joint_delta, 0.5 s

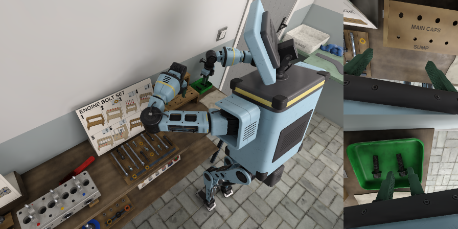R joints 94 22 -88 78 79 -85 39, 544 -115 53, -1 0 -100, 30 -96 0, 28. L joints 90 56 -66 120 86 -103 62, 409 263 172, 0 0 -100, 0 -100 0, 110. Torso joints 475. Base. Camera -235 783 1002, 51 -40 -76, -55 -83 7

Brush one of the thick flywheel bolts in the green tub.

R466476492441478534465500 B500500500
